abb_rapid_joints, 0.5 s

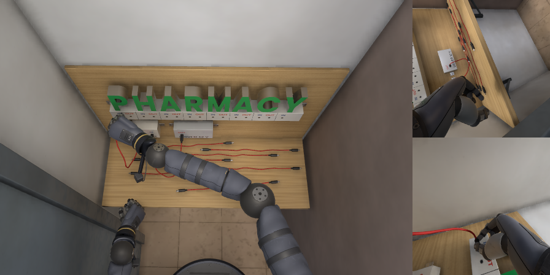R joints 79 -16 -88 53 16 -21 27, 646 317 305, 72 28 -63, 9 87 49, 0, tips 16 37 124, 17 56 125, 7 45 63, -11 43 56, -22 42 51. L joints -27 13 5 128 6 -45 -67, 413 321 68, 56 61 -56, -64 75 18, 10, tips 15 -29 124, 15 -64 125, 7 -44 74, -10 -40 66, -21 -39 60. Torso joints 802. Base. Camera 190 21 1287, 39 0 -92, 2 -100 0
T_ROB_R: MoveAbsJ [79.2,-15.8,-88.5,52.9,16.4,-21.1,27.5], vmax, fine, tool0;
T_ROB_R: g_MoveTo 0.0;
T_ROB_R: Set_thumb [16.0,36.6,124.1];
T_ROB_R: Set_index [16.9,56.1,124.9];
T_ROB_R: Set_middle [6.8,45.5,62.7];
T_ROB_R: Set_ring [-10.5,42.9,55.8];
T_ROB_R: Set_little [-22.0,41.8,50.8];
T_ROB_L: MoveAbsJ [-27.5,12.7,5.2,128.4,6.1,-45.3,-67.0], vmax, fine, tool0;
T_ROB_L: g_MoveTo 10.1;
T_ROB_L: Set_thumb [14.7,-28.9,124.1];
T_ROB_L: Set_index [15.0,-64.5,125.3];
T_ROB_L: Set_middle [6.5,-43.6,73.8];
T_ROB_L: Set_ring [-9.6,-40.3,65.9];
T_ROB_L: Set_little [-20.9,-38.8,59.7];
Set_torso [801.9];
Set_base [0.0,0.0,0.0];

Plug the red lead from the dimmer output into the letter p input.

T_ROB_R: MoveAbsJ [78.5,-15.0,-87.5,56.1,14.6,-23.8,27.9], vmax, fine, tool0;
T_ROB_R: Set_thumb [15.6,51.9,119.0];
T_ROB_R: Set_index [18.6,40.4,119.1];
T_ROB_R: Set_middle [6.8,45.6,62.7];
T_ROB_R: Set_ring [-10.7,43.0,55.6];
T_ROB_R: Set_little [-22.2,41.7,51.3];
T_ROB_L: MoveAbsJ [-27.6,12.7,5.3,128.5,6.1,-45.2,-67.0], vmax, fine, tool0;
T_ROB_L: g_MoveTo 10.5;
T_ROB_L: Set_index [14.9,-64.2,125.3];
T_ROB_L: Set_middle [6.5,-43.6,73.9];
T_ROB_L: Set_ring [-9.7,-40.9,65.9];
T_ROB_L: Set_little [-20.7,-38.7,59.7];
